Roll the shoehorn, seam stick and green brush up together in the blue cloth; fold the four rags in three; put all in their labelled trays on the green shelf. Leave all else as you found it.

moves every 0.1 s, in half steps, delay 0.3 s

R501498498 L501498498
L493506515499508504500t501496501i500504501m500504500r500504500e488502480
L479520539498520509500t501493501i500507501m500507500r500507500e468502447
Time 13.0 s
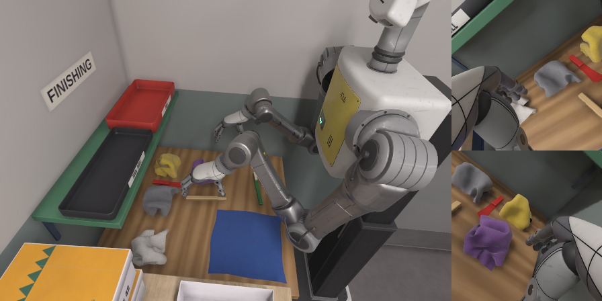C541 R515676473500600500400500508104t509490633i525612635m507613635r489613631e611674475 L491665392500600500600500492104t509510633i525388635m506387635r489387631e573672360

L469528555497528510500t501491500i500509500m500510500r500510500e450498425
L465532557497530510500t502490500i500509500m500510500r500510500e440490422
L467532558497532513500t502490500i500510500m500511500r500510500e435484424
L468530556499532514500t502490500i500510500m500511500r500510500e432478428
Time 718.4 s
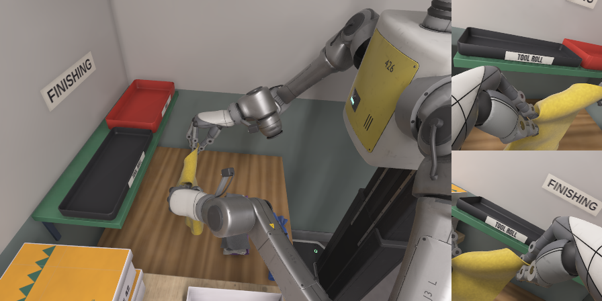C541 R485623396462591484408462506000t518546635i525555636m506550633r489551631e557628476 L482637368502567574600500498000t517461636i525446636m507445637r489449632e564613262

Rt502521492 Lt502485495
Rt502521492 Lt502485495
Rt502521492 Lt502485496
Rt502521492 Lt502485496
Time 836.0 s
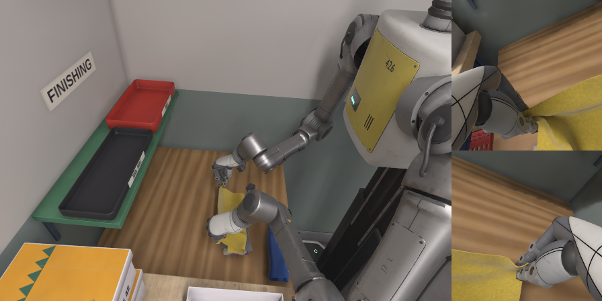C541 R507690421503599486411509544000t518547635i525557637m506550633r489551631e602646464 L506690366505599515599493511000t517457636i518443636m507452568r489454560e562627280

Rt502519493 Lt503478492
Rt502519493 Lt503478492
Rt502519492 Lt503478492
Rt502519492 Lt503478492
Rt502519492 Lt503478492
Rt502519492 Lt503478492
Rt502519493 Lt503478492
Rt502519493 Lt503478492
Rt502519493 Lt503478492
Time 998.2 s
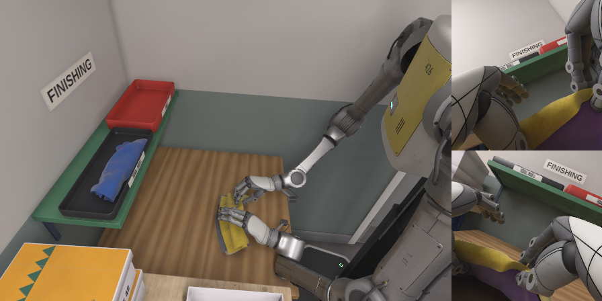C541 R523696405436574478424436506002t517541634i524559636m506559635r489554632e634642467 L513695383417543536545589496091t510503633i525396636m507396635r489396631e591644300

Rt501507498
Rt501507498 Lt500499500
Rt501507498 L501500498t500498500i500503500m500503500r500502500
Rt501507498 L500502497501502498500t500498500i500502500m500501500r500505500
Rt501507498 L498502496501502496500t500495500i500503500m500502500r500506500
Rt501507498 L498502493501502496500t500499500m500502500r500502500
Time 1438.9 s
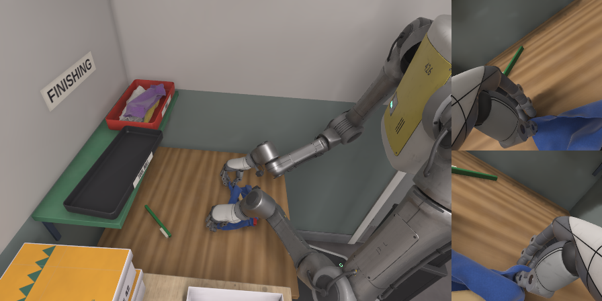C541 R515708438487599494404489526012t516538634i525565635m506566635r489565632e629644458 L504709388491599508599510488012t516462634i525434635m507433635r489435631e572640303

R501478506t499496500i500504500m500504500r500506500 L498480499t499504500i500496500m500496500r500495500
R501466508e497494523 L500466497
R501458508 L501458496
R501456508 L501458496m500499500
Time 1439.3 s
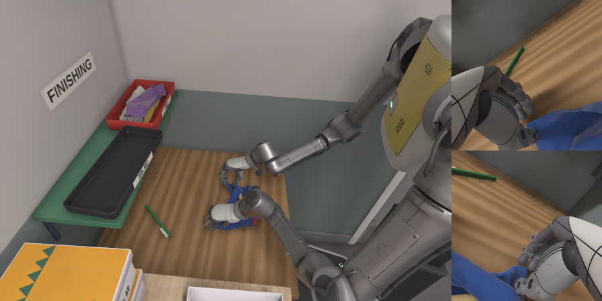C541 R515707438487599494404489526022t515532634i525569635m506570635r489570631e629644458 L504708387491599508599510488023t515469634i525430635m507430635r489429631e571640303

R503460510i500501500m500501500r500501500 L502460497t500502500i500498500m500498500r500499500e490492487
R505466509498502499500t499496500i500505500m500505500r500504500 L505464494t499505500i500495500m500495500r500495500e490492484
R510470510497506498500t499495500r500505500 L513468490501500498500m500495500
R520474510498508496500 L524470486502502497500
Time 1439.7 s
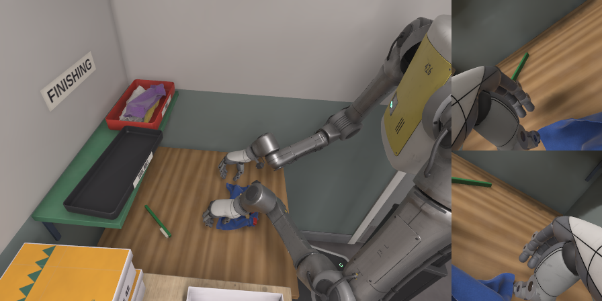C541 R515700440487599494404489526030t515527634i525573635m506573635r489574631e629643462 L503701387491599508599510488030t515472634i525426635m507427635r489426631e570639301

R529474512498508496500r500501500 L536470480501502496500
R537476511498508496500 L548472474501502496500
R544476512497508498500 L558474475
R550478514498508499500 L568476469500502497500e533494458
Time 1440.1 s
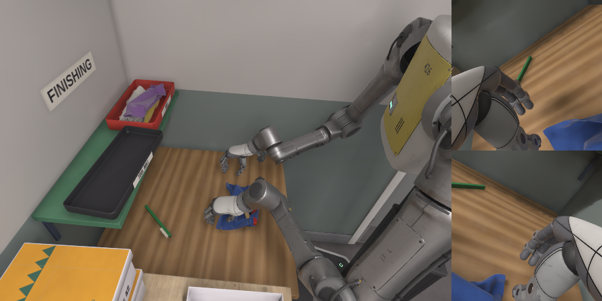C541 R516694442488599493405491529039t514523634i525578635m506578635r489579631e631642465 L506694385492599509599509488039t514477634i525422635m507422635r489421631e570637296

R556482516500508497500 L574476467501502496500e536492454
R560482514498508496500 L581478462501502496500e546492452
R564484515497508498500 L589480461501502496500e556492452
R572486516497508498500 L596480456e561488449
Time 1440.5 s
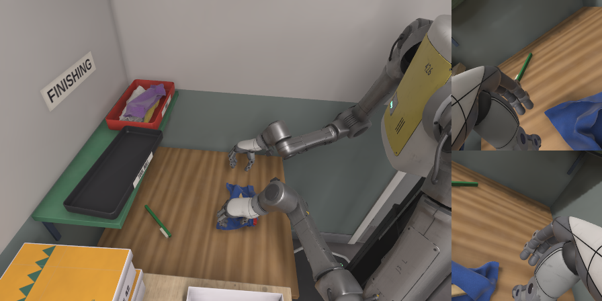C541 R527688445489599492407493536040t514523634i525578635m506578635r489579631e639642466 L519688379494599509599507486040t514477634i525421635m507421635r489421631e577637288

R567488515498506496500 L592484461500502497500e558486452
R541492509500504497500 L558492475
R513498503 L522498492
R500502500
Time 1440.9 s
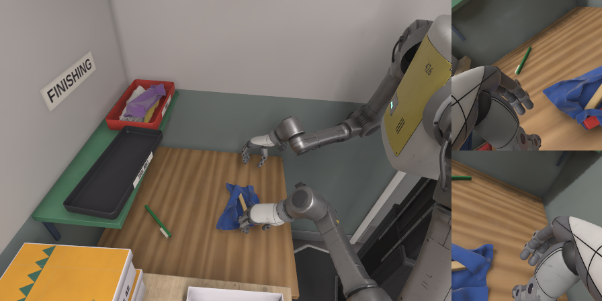C541 R538686448491599490409495541040t514523634i525578635m506578635r489579631e651642467 L535684371496599510599505486040t514477634i525421635m507421635r489421631e588635278

L497500500501500498500
hold
hold
hold
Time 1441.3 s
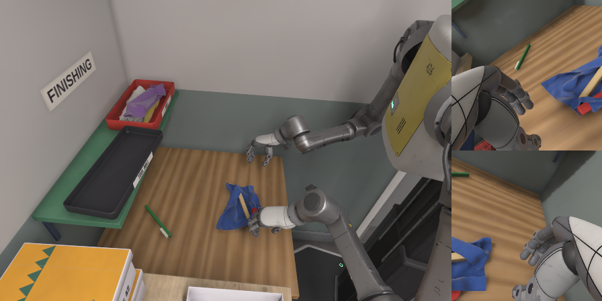C541 R543685450492599490409496542040t514523634i525578635m506578635r489579631e656641468 L543683368498599510599504485040t514477634i525421635m507421635r489421631e593634274

R501498496500498500500t500502500r500499500
R492500481502492501500r500497500 L503498492500502500500
R484500462502484501500t501508499i500497500m500498500e478500505 L506498487
R482502452503480502500t500502500i500499500m500499500e471500508 L508496483503504500500
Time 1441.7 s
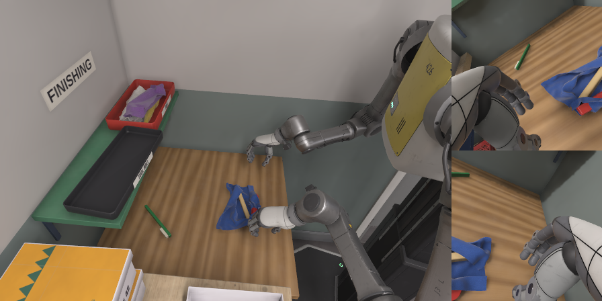C541 R544685449492599490409496542040t514523634i525578635m506578635r489579631e656641468 L543683368498599511599504485040t514477634i525421635m507421635r489421631e593633274

R482502452503478502500t500504499i500498500e471502505 L508496483503504500500
R483504454502478501500t500498500m500499500e472502501 L508496481501504498500
R482504455502480501500e470500502 L508496481500504500500
R483506456503480502500 L506496482502504501500
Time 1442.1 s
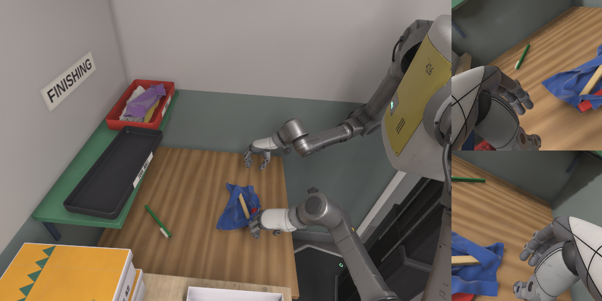C541 R540685442492599492405495531033t515527634i525577635m506577635r489576631e652641468 L544682365498599512598504483040t514477634i525421635m507421635r489421631e594632271

R484506459503478502500 L508498483503504500500
R488508460502478501500 L508498483503504500500
R487510462502480501500t500501500i500499500m500499500r500499500 L506496482
R489510463502482501500t500504500i500498500 L506496489500502500500
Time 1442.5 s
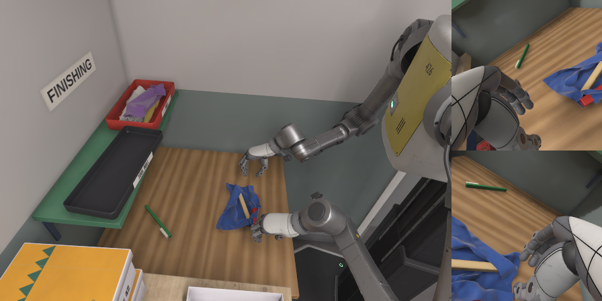C541 R537687433492599492402494518033t515526634i525576635m506576635r489576631e646642469 L545682362499599512598504480040t514477634i525421635m507421635r489421631e595628266

R490512464500482500500t500501500i500499500 L502498497
R490516467499482502500t500499500
R490520467499484502500
R489522469499484502500
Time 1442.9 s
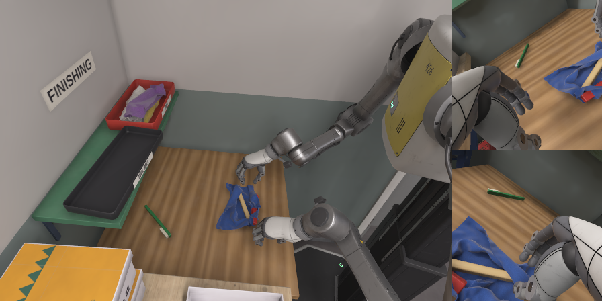C541 R534689425493599493400493504032t515527634i525575635m506575635r489575631e641642469 L546682359499599514598504478040t514477634i525421635m507421635r489421631e595625262

R492526468500484500500 L503498500
R491528470500484500500
R492528471500484500500
R494532472499482502500
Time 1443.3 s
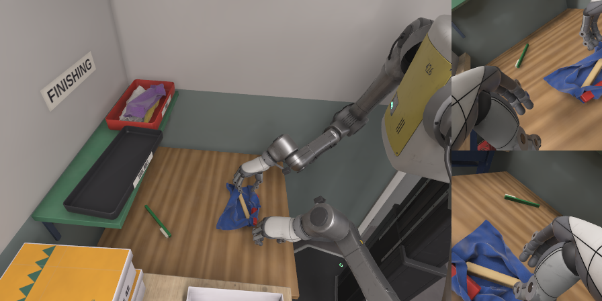C541 R531694417493599492401492490032t515527634i525574635m506575635r489575631e636642468 L546682359499599513598503478040t514477634i525421635m507421635r489421631e595625262

R494530475499484502500
R500520484498490499500
R501504496
hold
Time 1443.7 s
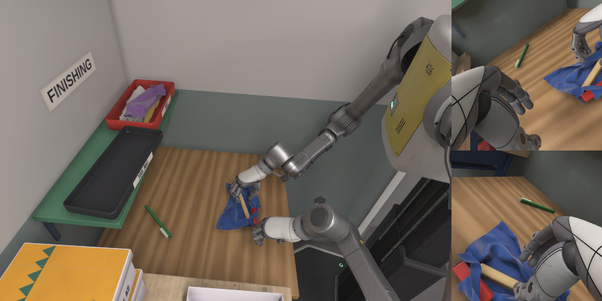C541 R529700412494599492402492479032t515527634i525574635m506575635r489575631e631641467 L546682359499599513598503478040t514477634i525421635m507421635r489421631e595625262

hold
hold
hold
R504512501t500501500i500499500r500499500
R506522502t500506499i500497500m500499500
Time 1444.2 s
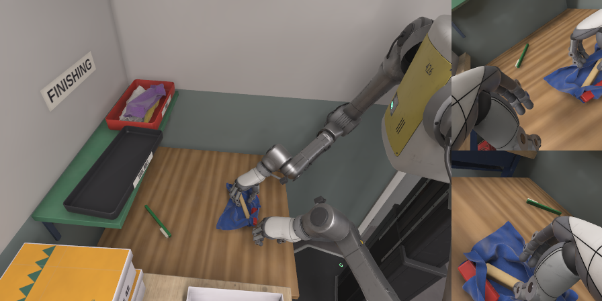C541 R529702410495599491403493475032t515527634i525574635m506575635r489575631e629641467 L546682359499599513598503478040t514477634i525421635m507421635r489421631e595625262

R508526503t500501500i500499500m501500500e502502497
R506522502t500505499i500497499m500498499e501500498
R503518502t500498500i500501500m500499500
R502514501
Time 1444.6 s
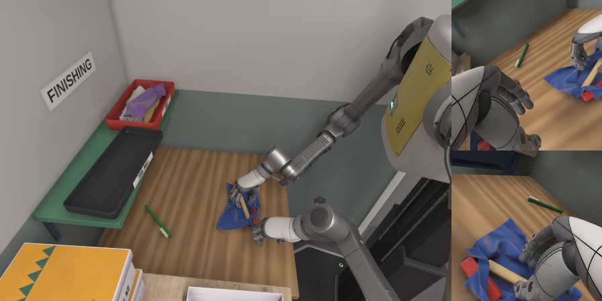C541 R529705410495599491403493475030t515528634i525573635m506575635r489574631e629641466 L546682359500599513598503478040t514477634i525421635m507421635r489421631e595625262

R502512501t499497501
R503508500
R503504500t500498501
hold
